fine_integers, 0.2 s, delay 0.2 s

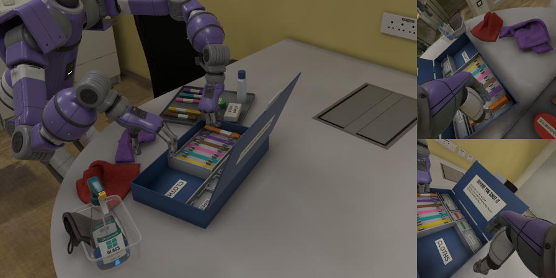R 523 -347 213, 8 2 -100, 96 26 8, 72, tips 15 3 124, 21 90 126, 4 91 125, -13 91 121. L 562 29 93, 14 36 -92, 20 90 38, 19, tips 15 -30 125, 21 -64 126, 4 -64 125, -13 -65 121. Base. Camera 966 -1146 847, -28 78 -56, 95 32 -4
52298,-34677,21305,18772,24507,1007,7206,1514,333,12439,2142,9000,12580,412,9076,12536,-1273,9125,12146,56169,2854,9263,3423,29634,5729,1892,1475,-3000,12458,2087,-6416,12584,367,-6367,12517,-1259,-6465,12129,0,0,0

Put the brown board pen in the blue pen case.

52288,-34634,21274,18773,24507,994,7193,1519,317,12437,2137,8966,12578,416,9043,12538,-1266,9091,12144,49071,6841,9510,2389,30714,3467,2128,1476,-2909,12458,2087,-6516,12584,368,-6455,12516,-1258,-6548,12129,11,-5,-2
